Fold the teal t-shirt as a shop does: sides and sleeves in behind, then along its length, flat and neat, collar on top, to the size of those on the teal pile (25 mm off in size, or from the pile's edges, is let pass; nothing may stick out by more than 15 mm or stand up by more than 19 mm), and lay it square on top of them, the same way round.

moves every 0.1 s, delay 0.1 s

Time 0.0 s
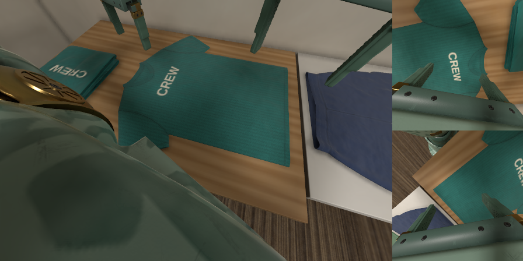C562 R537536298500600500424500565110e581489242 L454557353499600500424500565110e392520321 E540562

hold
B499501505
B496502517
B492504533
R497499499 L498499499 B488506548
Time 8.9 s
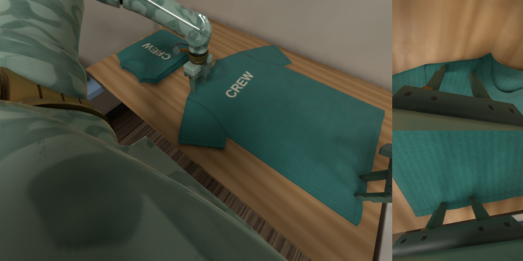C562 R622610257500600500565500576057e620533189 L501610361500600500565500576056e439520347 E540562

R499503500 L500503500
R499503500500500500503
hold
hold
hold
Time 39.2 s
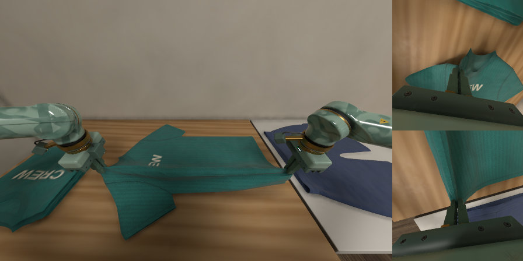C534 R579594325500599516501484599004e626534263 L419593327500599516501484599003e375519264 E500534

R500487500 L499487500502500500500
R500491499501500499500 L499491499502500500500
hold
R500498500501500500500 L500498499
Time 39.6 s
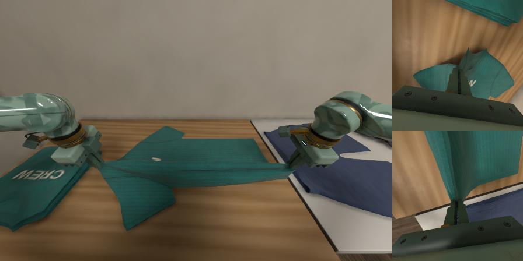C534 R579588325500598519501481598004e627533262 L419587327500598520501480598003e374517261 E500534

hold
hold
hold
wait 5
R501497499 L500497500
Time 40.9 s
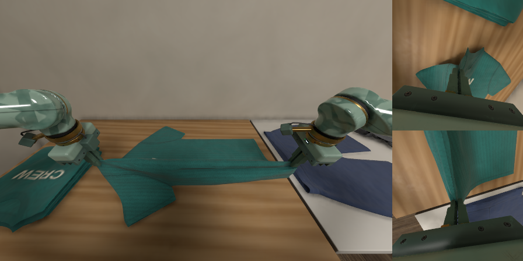C534 R579585325500598521501479598004e627532261 L419585327501598522501478598003e374516260 E500534

R500486499503500500500 L500486499503500500500
R500484499504500500500 L500485499503500500500
R501482499504500500500 L499482499504500501500
R501480499504500499500 L500480499504500501500
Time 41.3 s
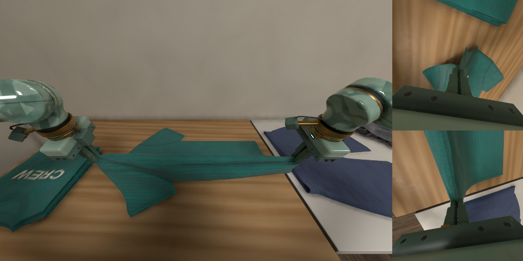C534 R579579325500597526501474597004e628531259 L419579327501597525501475597003e373516258 E500534

R500478499504500499500 L500478499504500500500
R500477499504500500500 L500478498505500500500
R500476498505500500500 L500476498505500500500
R500475498505500500500 L500475498505500500500
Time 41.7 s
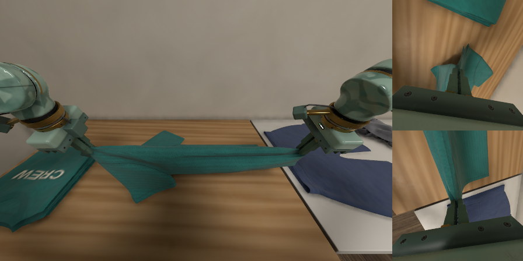C534 R579570325500595531501469595004e628529257 L419570326500595532501468595003e372514254 E500534

R500475498505500500500 L499475498505500500500
R500476498505500500500e501491493 L499476498505500500500e498499493
R500475498505499500500 L500476498505500500500e498500494
R500475498505500500500 L500476498505500500500
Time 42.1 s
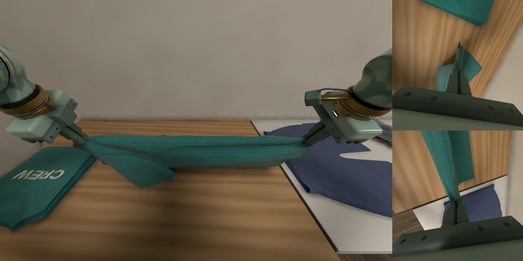C534 R579560324500592538501462592004e629526255 L419559326501592538501462592003e371512250 E500534

R501475498505500500500 L500475498505500501500
R501476498505500499500 L500475498505500501500
R500475498505500499500 L500475498505500500500
R500475497505500500500 L500475497505500500500
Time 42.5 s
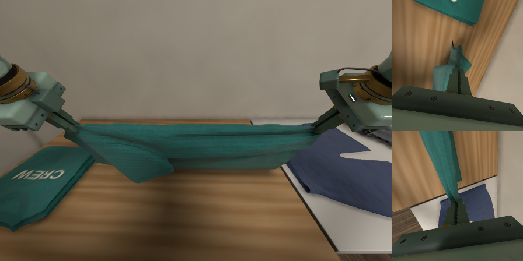C534 R579549324500589545500455589004e629523253 L419549325500589545501455589003e371511247 E500534

R500476497505500500500 L499476497505500500500
R501475497505500500500 L500476497506500500500
R500475497505500500500 L500476497505499500500
R500476496505500500500 L500475496505499500500
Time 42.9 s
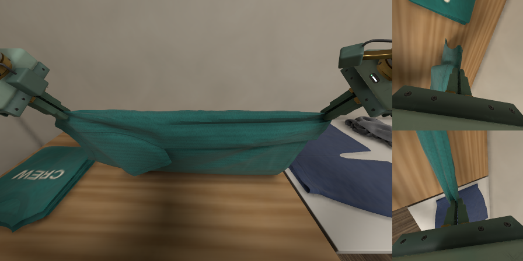C534 R579539323500586551500449586004e629520251 L419539324501586552501448586003e371509244 E500534

R500475496505500500500 L500475496505500500500
R500475496505500500500 L499476496505500500500e500499496
R500475496506500500500 L499476496505500500500
R500476497506500500500 L500476496505500500500
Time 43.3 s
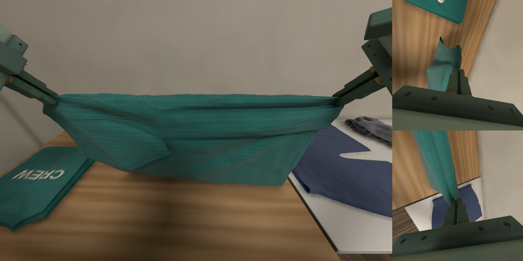C534 R579528321500582558500442582004e628518250 L419528323501582557500443582003e371507242 E500534

R500475496505500500500 L500474496506500501500
R500476495505500499500 L500476496505500501500
R500476496505500499500 L500476496505500500500
R500476496505501500500e497496503 L500476496505500500500
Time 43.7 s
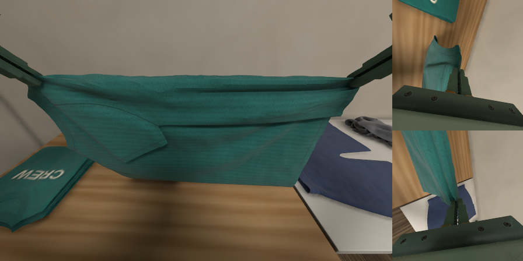C534 R579518320500577564500436577004e627515249 L419518321500577563501437577003e372504239 E500534

R501475496505501500500e497497505 L500475495505500500500
R500476496504500500500e497495503 L500476495505500500500
R500476495504500500500e496493502 L500476495505500500500
R500476494505500500500e497495502 L499476495505500500500
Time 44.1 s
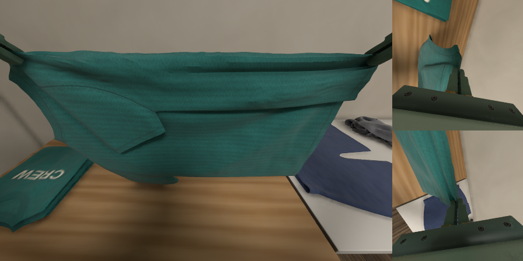C534 R579508318500573569500431573004e626513250 L419508320501573569501431573003e373502237 E500534

R500476495505500500500 L500475495505500500500
R500476495505500500500 L500476495505500500500
R500477495504500500500 L500478495504500500500e503496498
R500479495504500499500 L500480495504500500500e503496499
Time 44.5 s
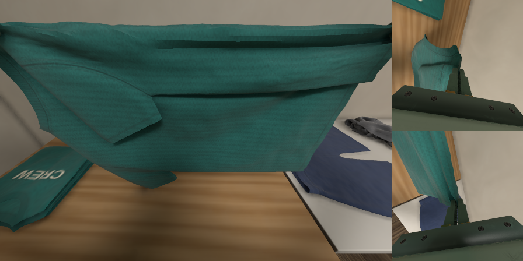C534 R579498316500568573500427568004e624510250 L419498318501568573501427568003e375499235 E500534

R500482496504500499500 L500481496504500500500e503496498
R500484496503500500500e497496502 L500483496504500500500e503496497
R501485496503500500500e497497504 L500485496503499500500e503496498
R500487497 L500488496502499500500
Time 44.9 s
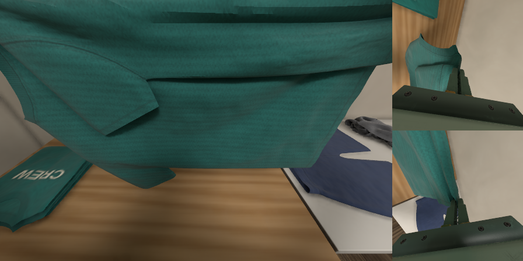C534 R579490314500565576500424565004e623507250 L419490316501564577501423564003e376498234 E500534

R500490497502500500500 L499490497502500500500
R500492497 L499492498
R500493498502501500500 L500493498502500500500
hold
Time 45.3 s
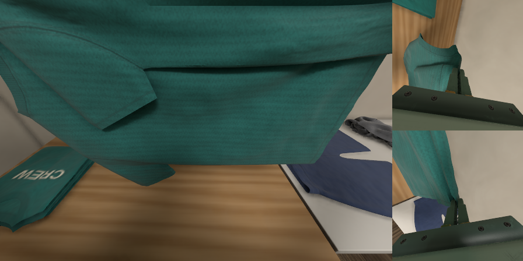C534 R579486314500563578500422563004e622505250 L419486315501563578500422563003e377496233 E500534

hold
hold
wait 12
R501501501 L500501501
R501504503 L500504503500500501500
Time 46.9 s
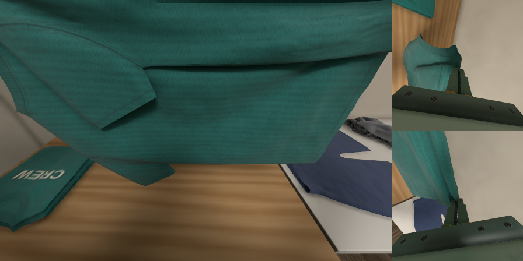C534 R579486314501562578500422562004e622505250 L419486315501562578500422562003e377496233 E500534

R500507505499500500500 L500507505
R500508507 L499508507499500500500
R500510509 L499510509
R501512511499500500500 L500512511
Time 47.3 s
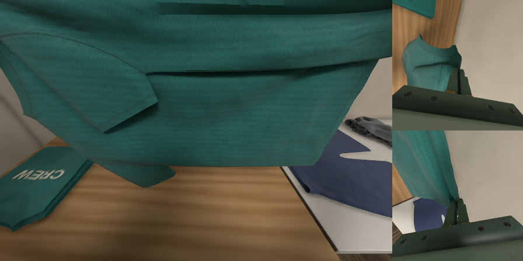C534 R579489316501563578500422563004e622506251 L419489318501563578501422563003e376497234 E500534

R501512514 L500512513499500501500
R500511515499500500500 L500511515
R500510517 L500510517499500500500
R500509518499500500500 L500509517
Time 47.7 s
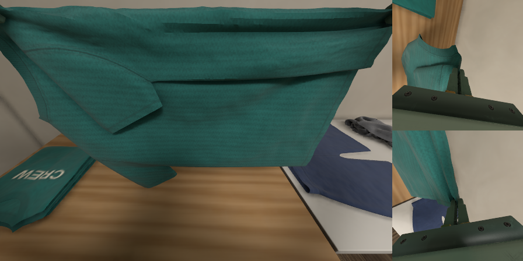C534 R579494323501564577500423564004e622509254 L419494324500564577501423564003e376498237 E500534

R500508518 L500508518
R500508518499500500500 L500508519499500500500
R500509518 L500508519
R500509518499500500500 L500508518e502502513
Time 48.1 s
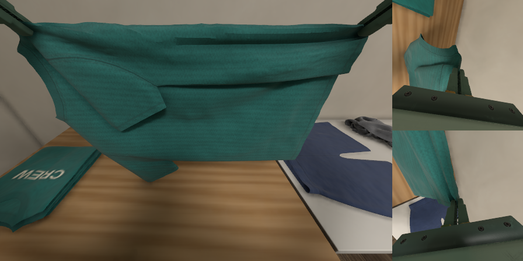C534 R579498331501566575500425566004e621511258 L419498332501566575501425566003e378497242 E500534

R500509518 L500509517500500500500e502503513
R500509517499500500500 L499510517499500500500e503502512
R500510516 L500510516e503501511
R500511516499500500500 L500510516499500500500
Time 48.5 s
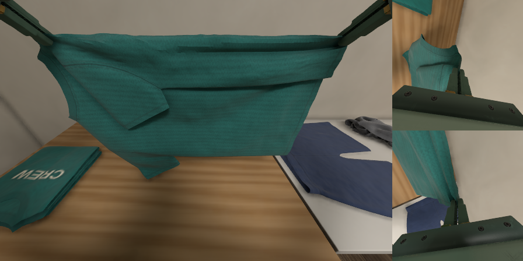C534 R579502338501567574500426567004e620512261 L419503340501567574501426567003e379498247 E500534

R500511516 L500510515
R500512516499500500500 L500512515
R500512515 L500512516499500500500
R500512515 L500512516
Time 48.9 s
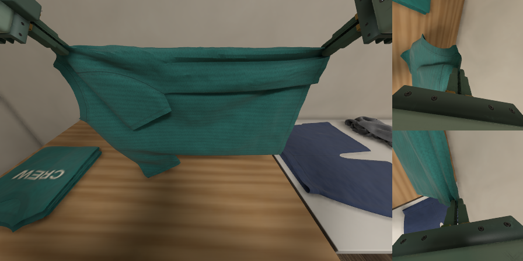C534 R579508346501568573500427568004e619514265 L419508347501568573501427568003e380498251 E500534

R500512514499500500500 L500512514
R500512512 L499511512500499500500
R500510510 L499510510499500500500
R501508508500500500500 L500508508
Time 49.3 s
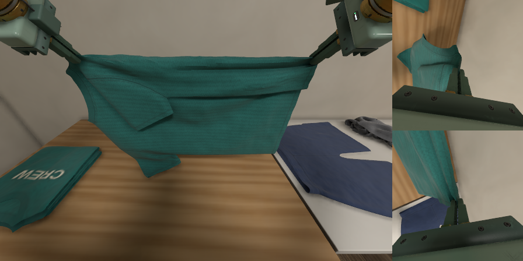C534 R579514352501569572500428569004e618517268 L419514353500569572501428569003e382499256 E500534

R500506506 L500505506500500500500
R500504504 L500504504
R500501502500500500500 L500502502
hold
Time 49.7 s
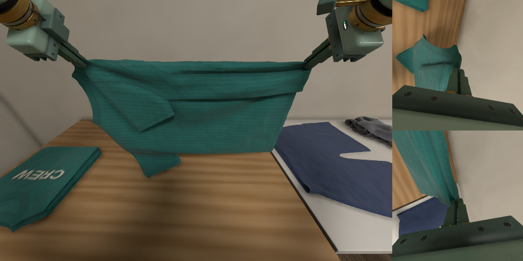C534 R579516355500570572500428570004e617518269 L419516356501570572501428570003e382500258 E500534

hold
hold
hold
hold
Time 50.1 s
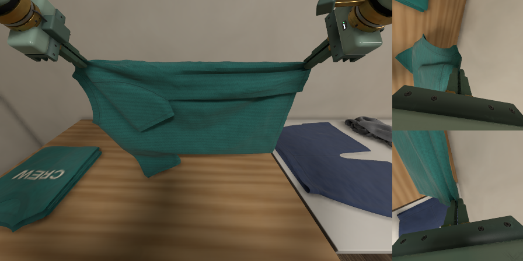C534 R579516355500570572500428570004e617518270 L419516356501570572501428570003e383500258 E500534

hold
hold
hold
hold
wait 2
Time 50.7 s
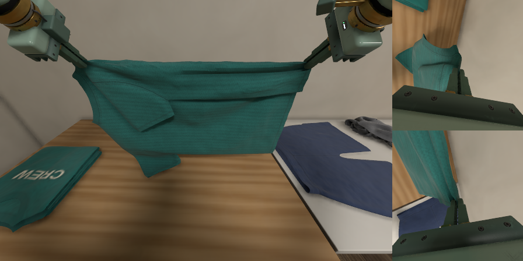C534 R579516355500570572500428570004e617518270 L419516356501570572501428570003e382500258 E500534

hold
hold
R501501501 L500501502
R501503505 L500502505
R500504509 L500504508
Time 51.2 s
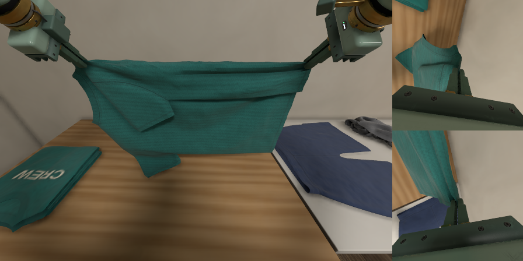C534 R579516355500570572500428570004e617518270 L419517357501570572501428570003e383500258 E500534

R499505511 L500506511
R500507513 L499507514
R500509516 L500508516e505505513
R500511518 L500511518e505506515
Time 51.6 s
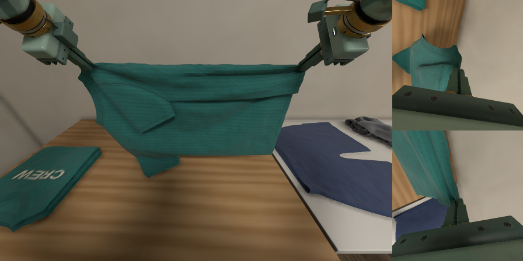C534 R579519360500570572500428570004e616519272 L419519361501570572501428570003e384500261 E500534

R500512520 L500512520e506506515
R500512519 L500512519
R500513518 L500513518
R500513518 L500512518
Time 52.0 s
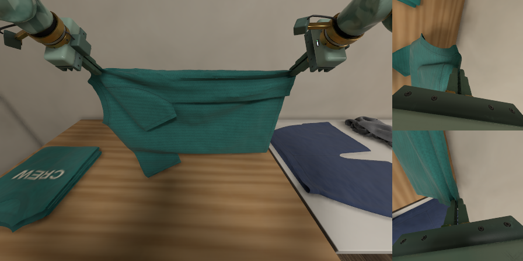C534 R580524368500570571500429570004e613522276 L419525370501570571501429570003e387503268 E500534

R500514518 L500513518
R500514517 L500514517500499499500
R500514517 L500514517
R500514517 L500514517501500500500
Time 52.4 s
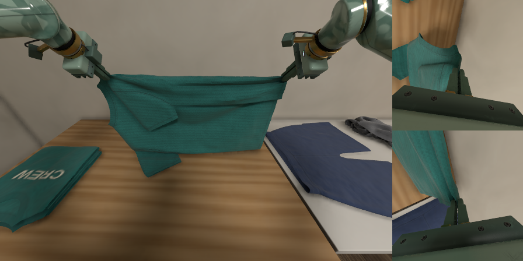C534 R579531376500570571500429570004e610524280 L420531378501570571501429570003e390505273 E500534

R500515517 L500514517
R500515517 L499515517
R500515516 L500515517
R500516516 L500516517
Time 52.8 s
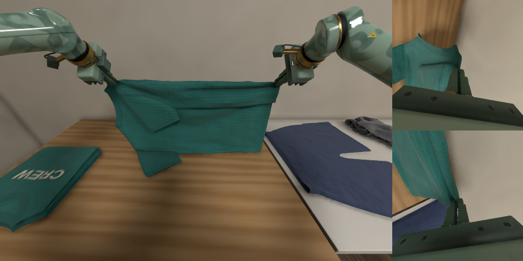C534 R580538384501570571500429570004e606528284 L419537385501570571501429570003e393508279 E500534

R500517516 L500516516
R500516516 L500516516
R500516515 L500516515
R500516514 L500516514
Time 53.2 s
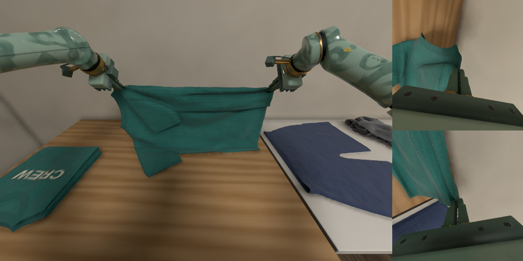C534 R580545391501570572500428570004e602531288 L419545393501570571501429570003e398512284 E500534

R500516512 L500515513
R500513510500501501500 L500513511e505515510
R500510508e494503503 L500510508e502519509
R500507506e494505504 L500508506e501518508
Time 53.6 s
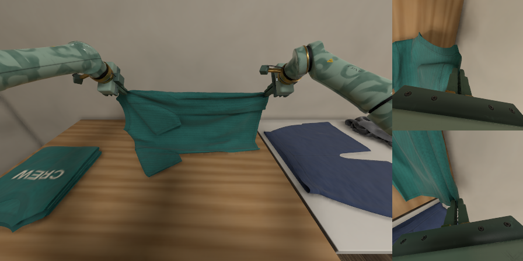C534 R580552397500570571501429570004e598534291 L420552399501570571501429570003e401518289 E500534

R500505504 L499505504e501513506
R500503502 Le500507503
L500500500
L500499499
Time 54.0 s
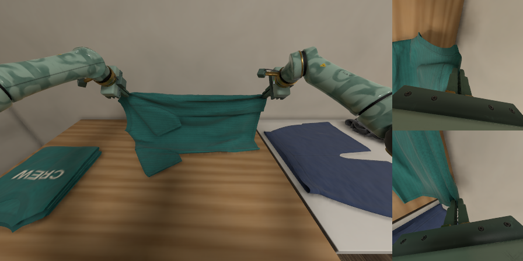C535 R580555400501570571501429570004e596536293 L420555401501570571501429570003e402524291 E500534

hold
hold
hold
hold
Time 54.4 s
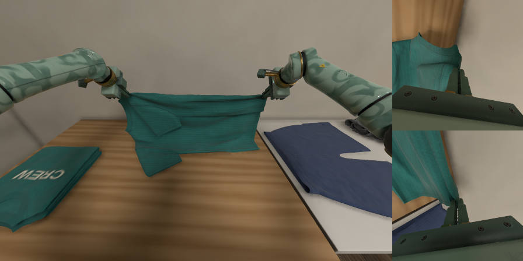C534 R580555400501570571501429570004e596536293 L420555401500570572501428570003e402524292 E500534

L500498498
hold
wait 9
B501500500
B503500500
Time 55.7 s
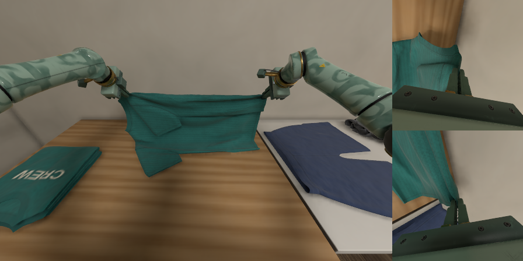C534 R580555400501570572501428570004e596536293 L420555401500570572501428570003e401524291 E500534

B507500500
B511500500
B513500500
B515500500
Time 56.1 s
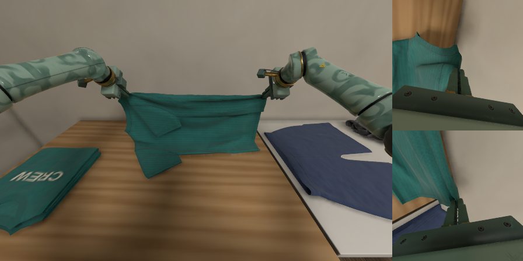C534 R580555400501570572501428570004e596536293 L420555401500570572501428570003e401524292 E500534

B516500501
B516500501
B515500500
B513500500
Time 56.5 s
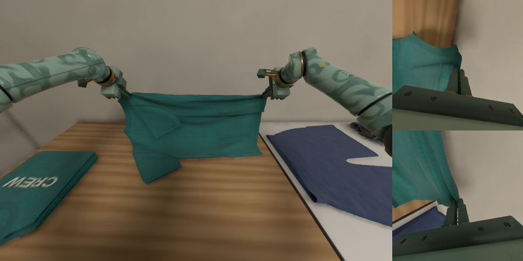C534 R580555400501570572501428570004e596536293 L420555401500570572501428570003e401524291 E500534

L500498499 B510500500
B506500500
hold
hold
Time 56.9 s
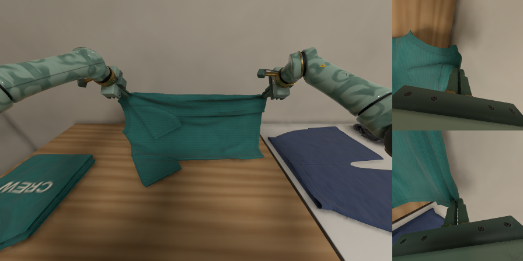C535 R580555400501570571501429570004e596536293 L420555401500570571501429570003e402524291 E500534

hold
hold
hold
hold
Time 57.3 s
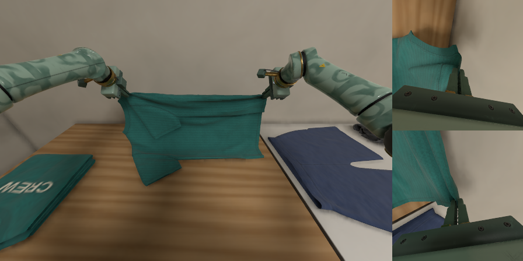C534 R580555400501570572501428570004e596536293 L420555401500570572501428570003e402524292 E500534

hold
hold
hold
hold
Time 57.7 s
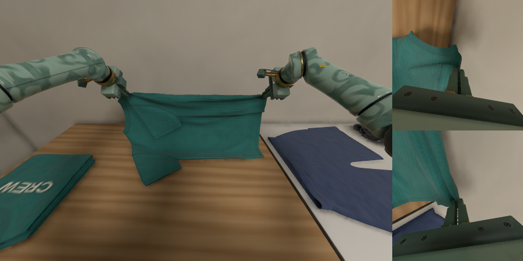C534 R580555400501570572501428570004e596536293 L420555401500570572501428570003e402524292 E500534

hold
hold
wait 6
R500499497 L500500497
R500500496 L500501496
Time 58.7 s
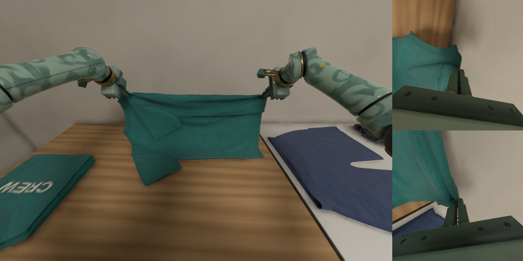C534 R580555400501570572501428570004e596536293 L420555401501570572501428570003e402524292 E500534

R500501494 L500501494
R500502493 L500502493
R501503491 L500503492
R501503490 L500503491
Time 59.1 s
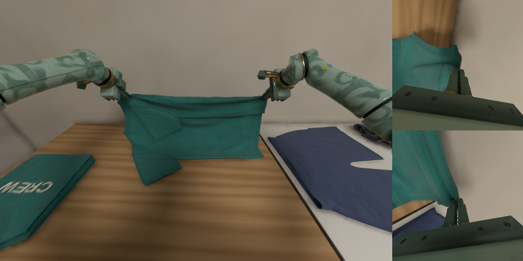C534 R580556397501570572501428570004e599537292 L420556399500570572501428570003e399523290 E500534

R500504490 L500504490
R500505489 L500505489
R500506488 L500506488
R501506487 L500507487
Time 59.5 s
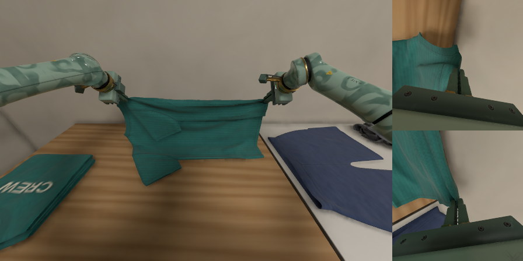C534 R580558393501570572501428570004e603538289 L420558394500570572501428570003e395523287 E500534

R501507486 L500509486
R500509485 L500510485
R500511485 L499511485
R500512486 L499511486
